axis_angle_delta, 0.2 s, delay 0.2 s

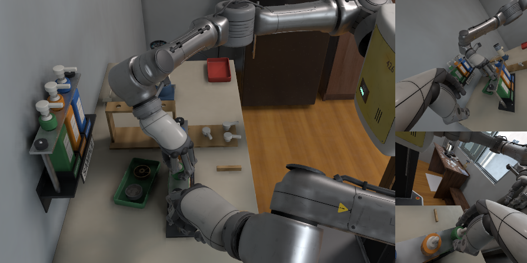R 620 168 969, -1 1 -100, -70 71 1, 28, tips 15 27 134, 26 71 136, 6 72 136, -11 43 71. L 587 394 1063, 30 -30 -91, -64 64 -42, 30, tips 15 -28 134, 26 -73 135, 7 -74 135, -11 -43 71. Base. Camera 575 807 1638, 0 -75 -66, -100 2 -2

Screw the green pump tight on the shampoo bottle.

right position: 0.0 -0.2 0.0; rotation: 0.01 0.00 -1.00 39.0; gripper: 0.9; thumb: 0.3 3.2 -1.1; index: -0.2 -1.6 -0.5; middle: 0.0 -1.5 -0.6; ring: 0.0 0.1 -0.4
left position: 0.0 -0.1 0.0; rotation: 0.97 -0.03 0.23 0.1; gripper: 3.0; thumb: 0.0 0.1 0.0; middle: 0.0 0.0 0.0; ring: 0.0 0.0 0.0
base: 0.0 0.0 0.0
